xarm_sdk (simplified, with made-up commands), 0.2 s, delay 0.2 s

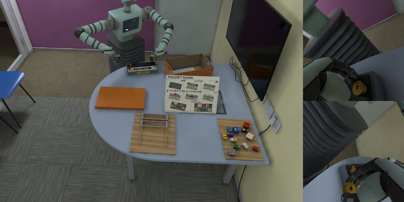R 321 -301 130, 0 0 -100, -18 98 0, 16, tips 12 24 104, 20 53 105, 5 54 105. L 430 45 61, 0 1 -100, 100 8 0, 37, tips 13 -14 105, 20 -64 105, 5 -64 105. Base. Camera 2024 -1199 1419, -58 45 -68, 60 80 2
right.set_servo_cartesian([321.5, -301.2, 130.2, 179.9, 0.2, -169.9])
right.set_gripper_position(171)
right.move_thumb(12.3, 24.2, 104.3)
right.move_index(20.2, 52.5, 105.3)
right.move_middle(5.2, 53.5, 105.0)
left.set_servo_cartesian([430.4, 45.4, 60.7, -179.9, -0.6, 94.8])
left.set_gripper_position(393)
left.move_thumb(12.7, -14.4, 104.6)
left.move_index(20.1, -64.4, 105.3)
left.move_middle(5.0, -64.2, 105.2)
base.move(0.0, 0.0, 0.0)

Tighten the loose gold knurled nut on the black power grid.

right.set_servo_cartesian([321.5, -301.0, 130.6, 179.9, 0.2, -169.9])
right.set_gripper_position(15)
right.move_thumb(15.3, 44.2, 97.3)
right.move_index(18.3, 43.5, 102.7)
right.move_middle(4.4, 43.9, 101.2)
left.set_servo_cartesian([430.9, 45.9, 60.7, -180.2, -0.5, 143.8])
left.set_gripper_position(391)
left.move_thumb(12.8, -14.4, 104.6)
left.move_index(19.9, -64.0, 105.2)
left.move_middle(5.0, -64.3, 105.2)
base.move(0.0, 0.1, 0.0)
